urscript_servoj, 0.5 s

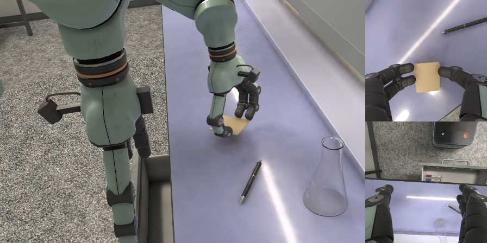R joints 3 28 -1 101 -41 61 -95, 582 -310 207, 0 0 -100, 0 100 0, 152, tips 0 -92 177, 15 90 178, -15 90 178. L joints -13 74 -4 50 -34 62 51, 791 45 46, 12 -6 -99, -67 -74 -4, 50, tips 0 38 163, 15 -35 161, -15 -35 161. Torso joints 539. Camera 670 -721 578, -1 84 -55, 99 -6 -11
servoj([0.0552, 0.4963, -0.0261, 1.7593, -0.7179, 1.0592, -1.6601]) # right
rq_move(0) # right
set_thumb([0.000, -0.092, 0.177]) # right
set_index([0.015, 0.090, 0.178]) # right
set_middle([-0.015, 0.090, 0.178]) # right
servoj([-0.2228, 1.2990, -0.0685, 0.8752, -0.5928, 1.0828, 0.8978]) # left
rq_move(171) # left
set_thumb([0.000, 0.038, 0.163]) # left
set_index([0.015, -0.035, 0.161]) # left
set_middle([-0.015, -0.035, 0.161]) # left
set_torso([0.539])

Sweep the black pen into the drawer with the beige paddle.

servoj([-0.3223, 1.2606, -0.0697, 1.0955, -0.4417, 0.4329, 1.3738]) # left
rq_move(196) # left
set_thumb([0.000, 0.026, 0.158]) # left
set_index([0.015, -0.027, 0.158]) # left
set_middle([-0.015, -0.027, 0.158]) # left
